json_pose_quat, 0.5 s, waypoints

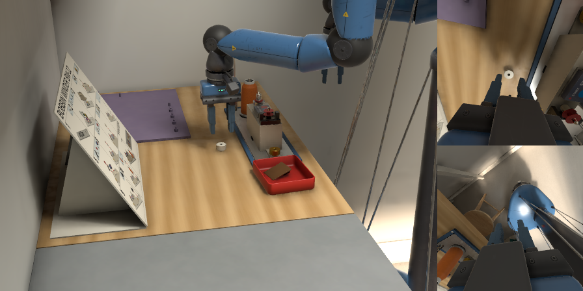R 258 -186 912, 0 0 -100, -94 -34 0, 33. L 394 225 883, 0 -1 -100, -77 -64 1, 36. Base. Camera -351 1471 1480, 47 -78 -41, -86 -51 -3
{"right": {"position": [0.258, -0.186, 0.912], "rotation": [0.001, 0.819, -0.574, 0.001], "gripper": 0.033}, "left": {"position": [0.394, 0.225, 0.883], "rotation": [0.005, 0.906, -0.423, 0.001], "gripper": 0.036}, "base": [0.000, 0.000, 0.000]}

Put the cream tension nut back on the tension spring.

{"right": {"position": [0.258, -0.186, 0.911]}, "left": {"position": [0.393, 0.228, 0.837], "rotation": [0.001, 0.906, -0.423, 0.002]}}
